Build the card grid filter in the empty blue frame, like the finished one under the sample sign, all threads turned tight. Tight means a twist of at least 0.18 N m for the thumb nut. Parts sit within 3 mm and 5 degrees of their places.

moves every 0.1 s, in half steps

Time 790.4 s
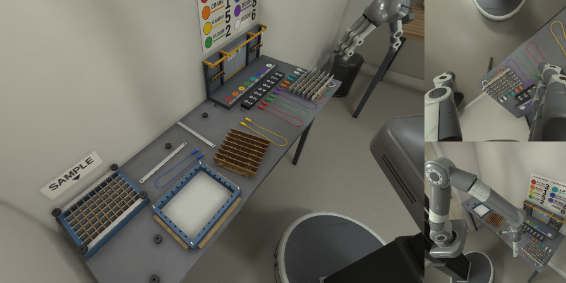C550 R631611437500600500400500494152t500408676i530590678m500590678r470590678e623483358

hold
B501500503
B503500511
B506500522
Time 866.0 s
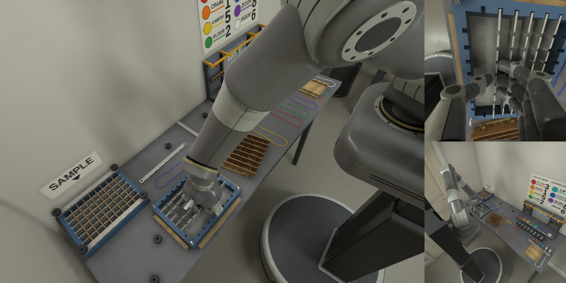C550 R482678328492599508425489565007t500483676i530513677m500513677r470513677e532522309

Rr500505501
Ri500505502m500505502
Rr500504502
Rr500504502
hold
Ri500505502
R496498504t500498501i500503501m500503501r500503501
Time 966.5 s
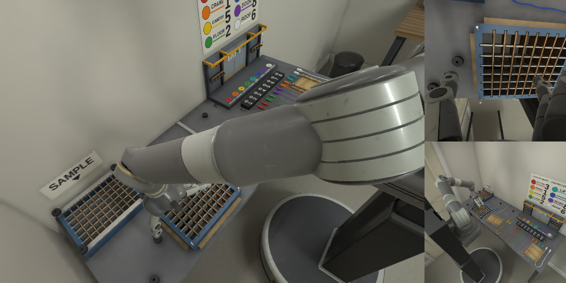C550 R461667319507599507566490575152t500411677i530623659m500589679r470625657e534544288

Rm500500499
R500500506500494500500t500507499m500491500
R501500514500488500500t500512500m500488500
R502500526500478500500m500488500e497494508
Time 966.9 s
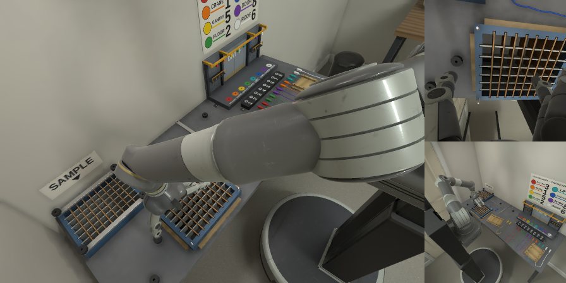C550 R461667320507599508562490578143t500415677i530623659m500582679r470625657e534543288

R503500538500466500500t500509499m500489500
R504498550500456500500t500508499m500489500
R505498560500446500500t500507500m500489500
R507500566500440500500t500507500m500489500
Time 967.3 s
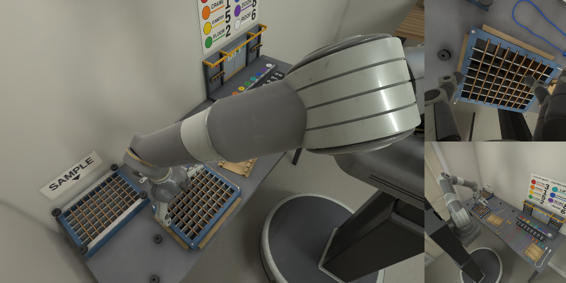C550 R462667331504599509532490594120t500425676i530623659m500568678r470625657e531539294

R506500572500436500500t500507500m500489500
R506500572500434500500t500508500m500489500
R506500574500434500500t500508500m500489500
R508500574500434502500t500509499m500488499
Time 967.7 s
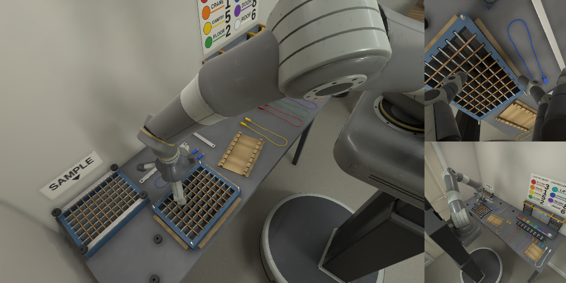C550 R462667347499599510481490598099t500433677i530623659m500555678r470625657e528531308

R506500574500434502500t500509500m500488495
R506500576500434500500t500509499m500488489
R506500576500434500500t500509500m500487483
R506500574498434500500t500510500m500489487
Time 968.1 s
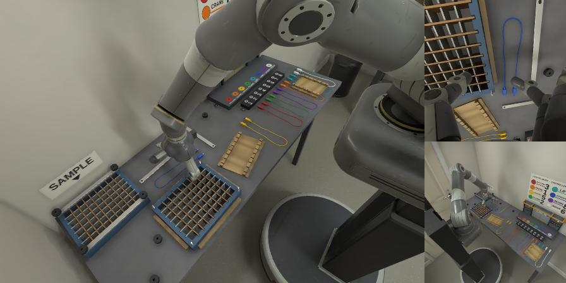C550 R464668364493599508435489575072t500442676i530623659m500538668r470625657e525524328

R506500574498434500500t500510499m500490493
R508500576500434500500t500511493m500491498e501490594
R506500576500434500500t500512487m500494499e505494592
R506500574498434500500t500512484m500496500
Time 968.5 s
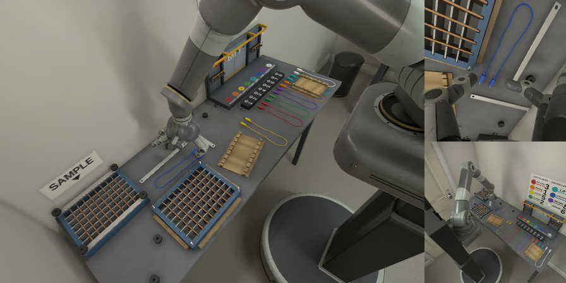C550 R465668380491599504406490532047t500456670i530623659m500527660r470625657e526521350

R506500576498434500500t500512488m500498500
R506500576500434500500t500509493
R506502574500436500500t500507498
R504502574498434500500t500505500
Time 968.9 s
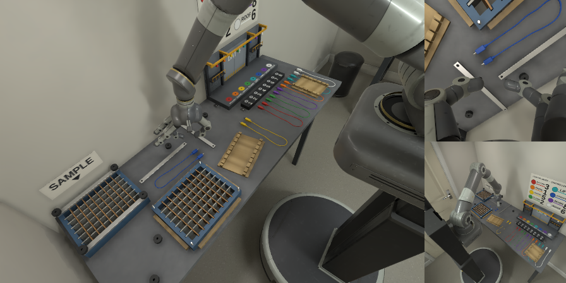C550 R466668397490600498402490480033t500468657i530623659m500525660r470625657e529523371

R504502576498434500500t500498503m500499500
R505508570498440502500t500503500
R504516558498448502500
R504524546500458500500t500504499
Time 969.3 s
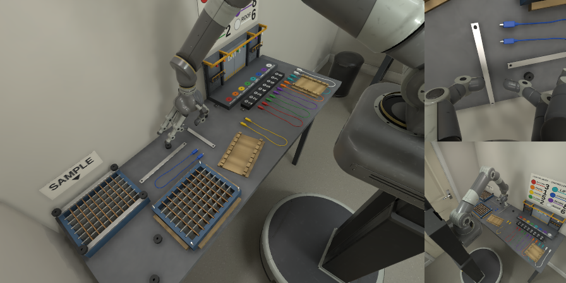C550 R467670412492599493422489438030t500471658i530623659m500524660r470625657e533529388

R501530534500470500500
R502530520500484500500
R503526508
R500516500
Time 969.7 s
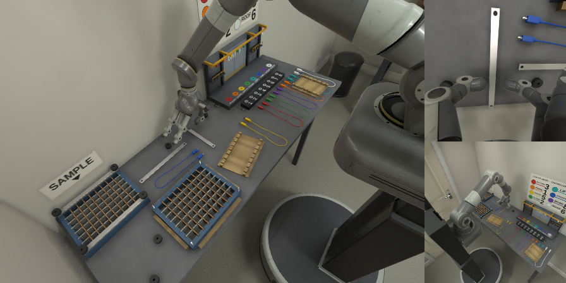C550 R467676417494599492433490427028t500473658i530623659m500524660r470625657e533536394

hold
hold
R500500500
R500506500
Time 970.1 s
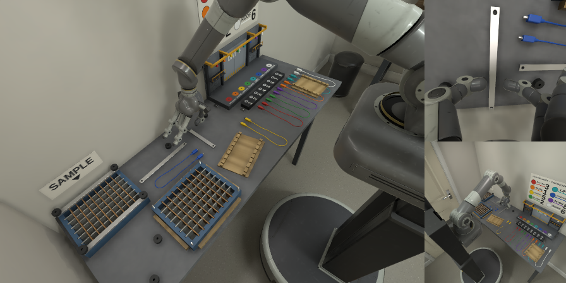C550 R467677417493599492432490427028t500473658i530623659m500524660r470625657e533536394

R500516500
R500528498
R500538498
R500536500
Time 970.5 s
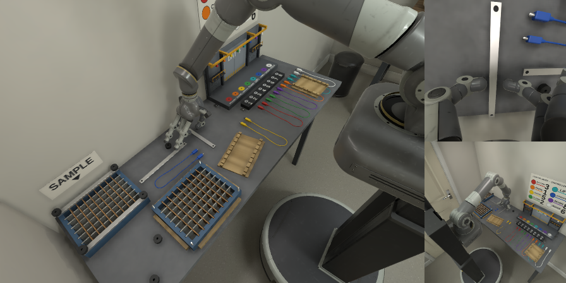C550 R467684417494599492432490427028t500473658i530623659m500524660r470625657e531541395

R500528500
R502518500502500502500
R500512500
R500506500
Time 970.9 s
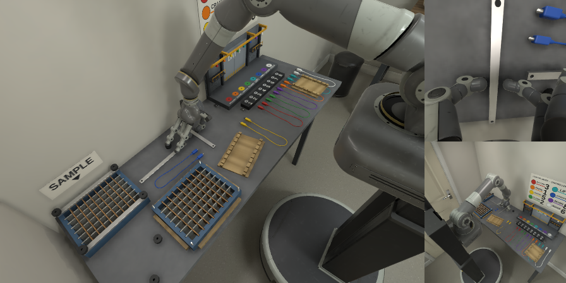C550 R467688417493599493432490427027t500473658i530623659m500524660r470625657e531544395

hold
hold
Rt500503500m500495500
hold
R500502500t500504500m500495500
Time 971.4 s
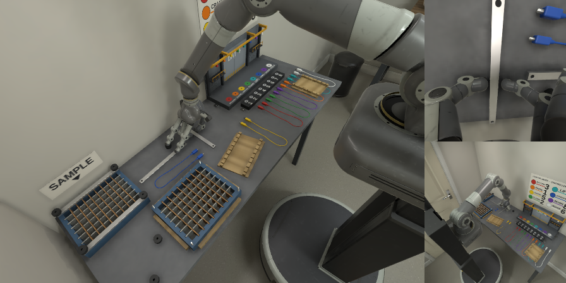C550 R467688417493599493432490427022t500475658i530623659m500520660r470625657e530544395

Rt500504500m500495500
Rm500495500
Rt500503500m500495500
Rt500504500m500495500
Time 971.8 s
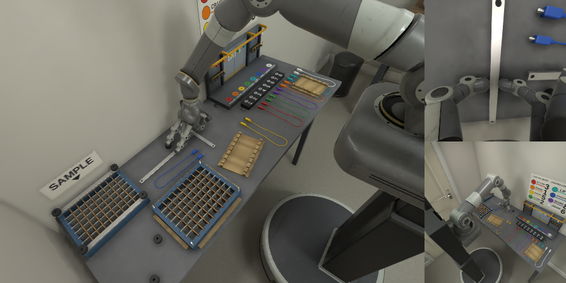C550 R467688417493599493432490427013t500479658i530623659m500515660r470625657e530544395

Rm500495500
Rt500499500m500499499
Rt500502499i500500499m500495497r500499501
R500498500i500499501r500497502
R500492500t500503499i500499501m500494498r500497503
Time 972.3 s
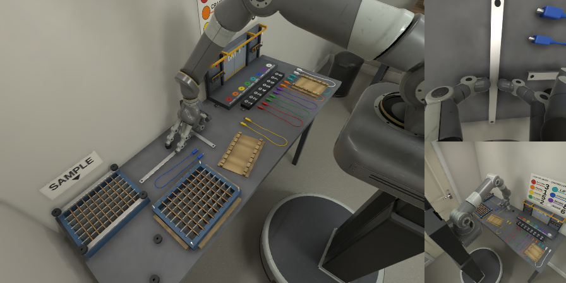C550 R467688417493599493432490427010t500480658i530621661m500513659r470623658e530544395

R502486500t500503499r500497503
R502482500t500504498i500499500m500495498r500495504e502486494
R500474500t500505498i500498501m500494497r500497502e501482492
R498464500t500506498i500498501m500493497r500499501e506474494
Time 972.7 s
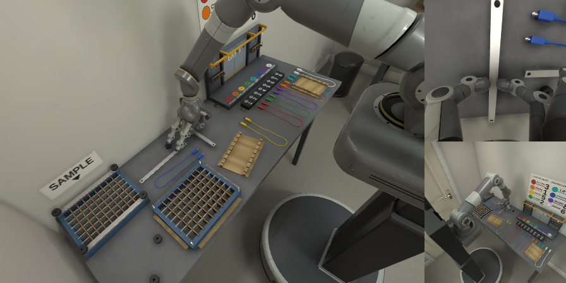C550 R467684417493599493432490427008t500480658i530619662m500512660r470616665e531541394

R500464502t500506497i500494504m500492496r500503498e506476496
R500472502t500507497i500494505m500491496r500503498
R500484500m500489494
Rt500508496i500496503r500499501
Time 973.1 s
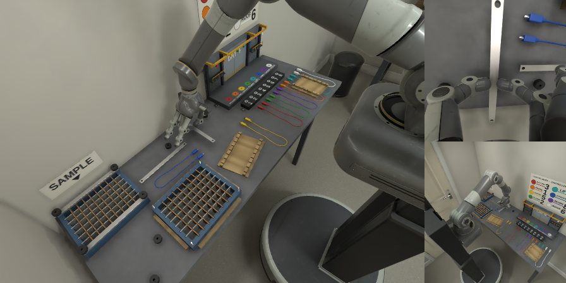C550 R467678417493599493432490427008t500481658i530614666m500512661r470617663e532536393

Ri500496502m500488493
hold
Rt500509495i500497502m500486492r500499501
R500492500
R500482500t500510494i500497502m500485491r500498501
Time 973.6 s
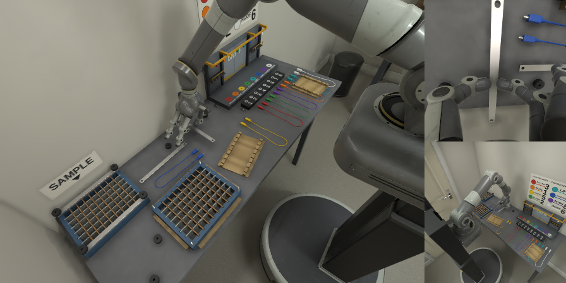C550 R467677417493599493432490427008t500481658i530609669m500512661r470616665e533536393

R502466494500502500500
R507450481500508500500t500511494i500497502m500484491r500499500
R511452461500518498500i500497502m500483490r500502499
R515472439500528498500t500512493i500497502m500482489
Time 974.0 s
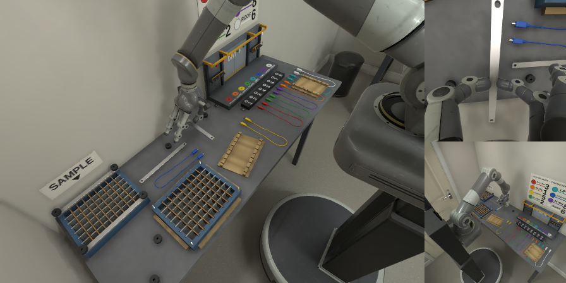C550 R468668413492599493427490432008t500481659i530606671m500512661r470609670e535527389

R518492424500532498500
R520498422502534498500t500513492i500497501m500481488r500502498
R520498422502536496500
R520500420500534496500t500514492i500497502m500479487r500500499
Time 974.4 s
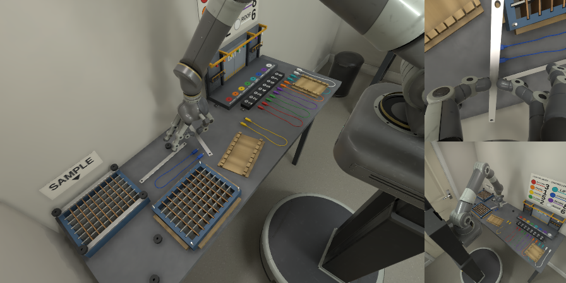C550 R473667396492600496411491454008t500481659i530602672m500512661r470608670e533519375

R520500420500534498500
R520500422502534498500t500515491i500497502m500478486r500503498
R520498422502534498500
R520498422500534498500t500515490i500497501m500477484
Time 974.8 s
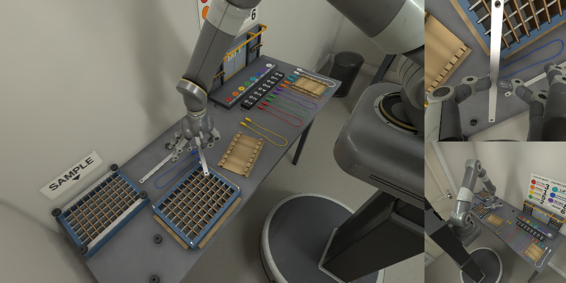C550 R477667378493600499402493480008t500481659i530600674m500512661r470606672e532514360

R518498422500534498500
R520500422500534496500t500516490i500497501m500476484r500502498e498492420
R520500420500534496500
R518500422500534498500
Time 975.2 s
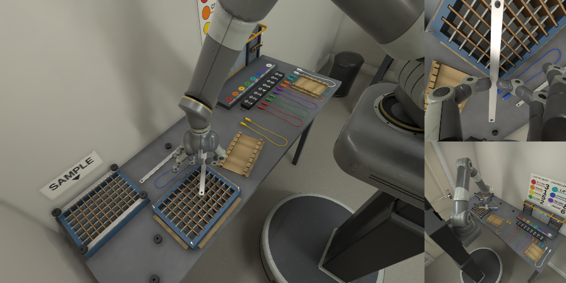C550 R481667360494600500400494508008t500481659i530596675m500512661r470604673e532512344

R520500424500534498500i500498501r500504498
R520498424500534498500
R520498420500534498500
R520500420500534498500
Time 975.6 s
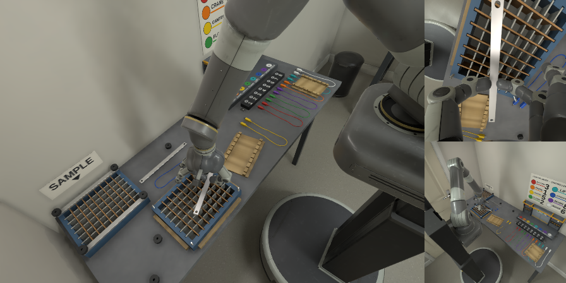C550 R486667343496600501406496534008t500481659i530595676m500512661r470607671e534511328

R520500424500534498500
R520500422500534498500r500499500
R518506426498532498500
R517514436498528498500r500498501
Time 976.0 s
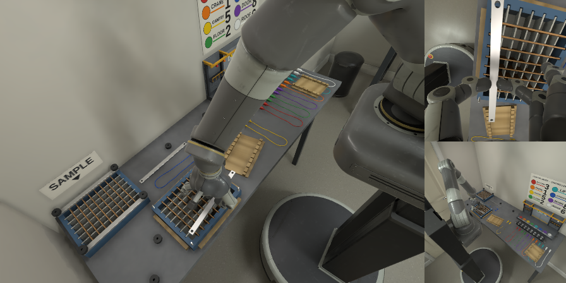C550 R490667326498600502419497558008t500481659i530595676m500512661r470606671e539512313

R511520457500520498500t500516489r500495503
R505522482500508500500
R502518498
R500508502
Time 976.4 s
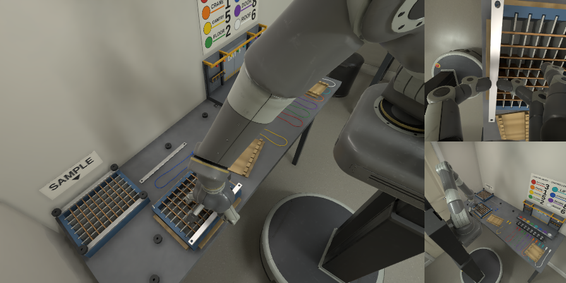C550 R492672320498600502424498565008t500481659i530595676m500512661r470602674e538515308

hold
hold
hold
R498502500500502500500
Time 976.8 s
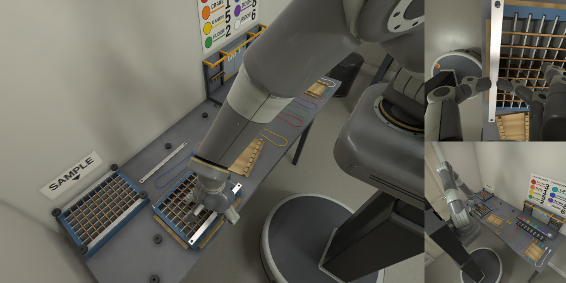C550 R492672320498600502424498565008t500481659i530595676m500512661r470602674e538515308

R496506498
R496510498
R500512500
R502512500
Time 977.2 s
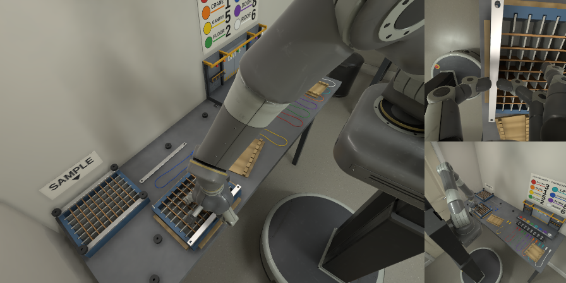C550 R491674320498600502425498566008t500481659i530595676m500512661r470602674e536517308

R500510500
R500510500
R500510500
hold
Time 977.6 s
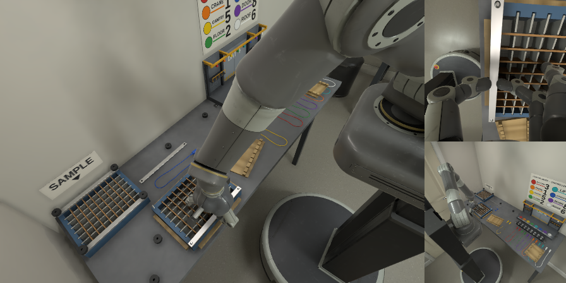C550 R491677320498600502425498566008t500481659i530595676m500512661r470602674e535519308

hold
hold
Rt500512492m500482489r500499500
Rt500504498m500493497
Rt500499500m500501500r500501500
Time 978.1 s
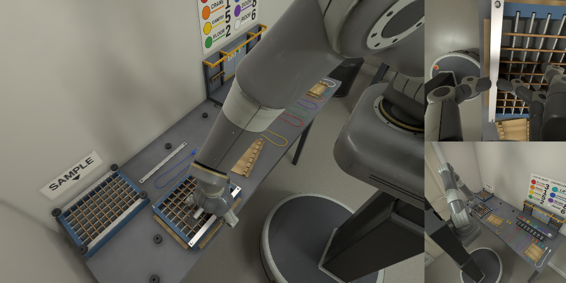C550 R491677320498600502425497566008t500481659i530595676m500512661r470600674e535519308

Rt500498500m500502500
Rt500496500m500504500
Rt500495500m500505500r500499500
Rt500491500i500515492m500512500r500508495
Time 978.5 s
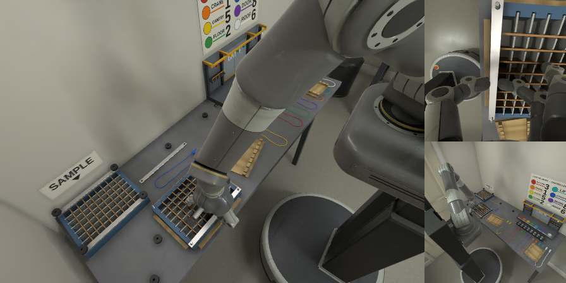C550 R491677320498600502425497566014t500478659i530595676m500515661r470602674e535519308

Rt500495499m500510499r500510494
Ri500525484m500507499r500517488
Ri500518487r500510492
Ri500513490r500508494
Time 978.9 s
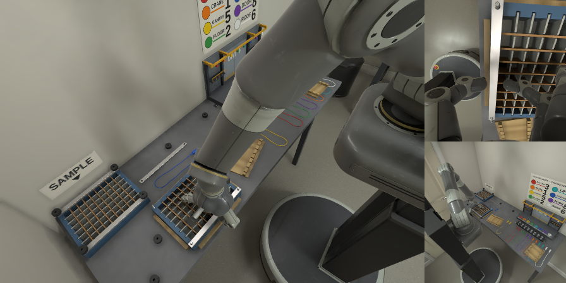C550 R491677320498600502425497566028t500473658i530618662m500525660r470615666e535519308

Ri500506495r500506495
hold
Rr500505496
Rr500505496
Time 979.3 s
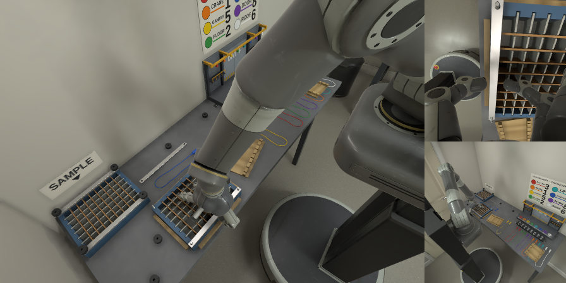C550 R491677320498600502425497566029t500473658i530624657m500525660r470618663e535519308

Rr500505496
Rr500505495
Rt500503500m500497500
R500488500t500504499i500498501m500494498r500501499
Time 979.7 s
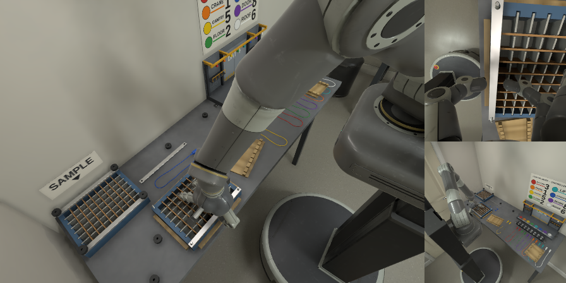C550 R491677320498600502425497566028t500473658i530624657m500524660r470623658e535519308

R498476502t500503500i500500499m500497500r500501499
R489462515t500504498i500498501m500493497r500498502
R476456530t500501501i500502499m500501501r500501499
R456470552i500501500r500501499e493498519
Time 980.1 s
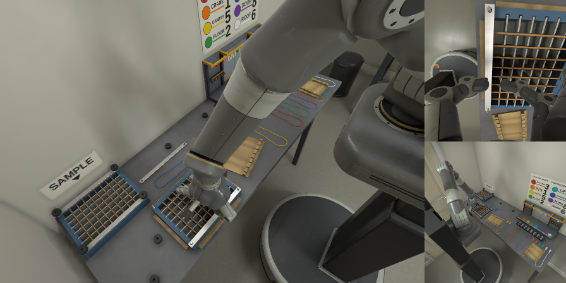C550 R488669323498600502425497566018t500477657i530623658m500518659r470623658e538514310

R437490571t500499501i500501499
R430500580
R432502581
R432500581
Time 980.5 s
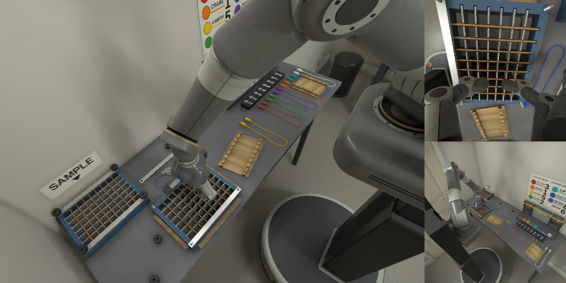C550 R474668340499600502425498566022t500476658i530624657m500521660r470625657e530520318

R432498579
R432500579
R430500582
R432500579
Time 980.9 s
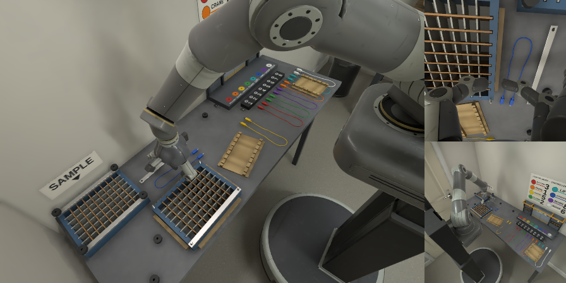C550 R458668358499600502425498566022t500476658i530624657m500521660r470625657e523529329

R432500579
R432500579500500504500e473552544
R434506575e475558546
R448524558
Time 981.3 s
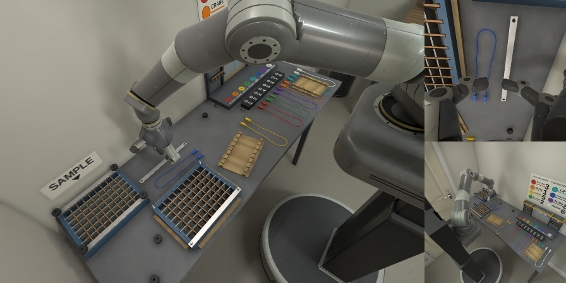C550 R443668375498600502425498566022t500476658i530624657m500521660r470625657e516541340

R467542539
R483540517
R491528511i500501500r500503498
R495518508i500503498r500505496
